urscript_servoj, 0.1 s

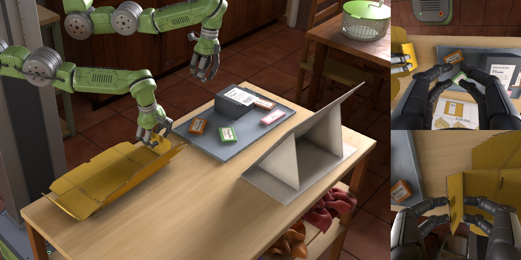R joints -37 17 54 20 42 -99 156, 505 178 64, 0 24 -97, 1 -97 -24, 25, tips 18 -21 130, 18 20 131, -18 20 131, -18 -20 130. L joints 33 4 85 21 71 -152 -56, 485 423 206, -1 -14 -99, -1 99 -14, 12, tips 18 14 147, 18 -14 146, -18 -14 147, -18 14 147. Torso joints 756. Base. Camera 1498 -717 1068, -55 60 -59, 73 69 3
servoj([-0.6372, 0.2975, 0.9367, 0.3562, 0.7305, -1.7332, 2.7194]) # right
rq_move(204) # right
set_thumb([0.018, -0.021, 0.130]) # right
set_index([0.018, 0.020, 0.131]) # right
set_middle([-0.018, 0.020, 0.131]) # right
set_ring([-0.018, -0.020, 0.130]) # right
servoj([0.5712, 0.0651, 1.4823, 0.3750, 1.2406, -2.6594, -0.9723]) # left
rq_move(230) # left
set_thumb([0.018, 0.014, 0.147]) # left
set_index([0.018, -0.014, 0.146]) # left
set_middle([-0.018, -0.014, 0.147]) # left
set_ring([-0.018, 0.014, 0.147]) # left
set_torso([0.756])
set_base([0.000, 0.000, 0.0000])

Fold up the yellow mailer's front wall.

servoj([-0.6262, 0.2422, 1.0542, 0.3589, 0.7747, -1.8270, 2.7561]) # right
rq_move(198) # right
set_thumb([0.018, -0.023, 0.130]) # right
set_index([0.018, 0.023, 0.131]) # right
set_middle([-0.018, 0.023, 0.131]) # right
set_ring([-0.018, -0.023, 0.130]) # right
servoj([0.5695, 0.0645, 1.4814, 0.3764, 1.2392, -2.6579, -0.9719]) # left
rq_move(231) # left
set_index([0.018, -0.014, 0.147]) # left
set_middle([-0.018, -0.015, 0.147]) # left
set_base([0.000, 0.000, 0.0002])
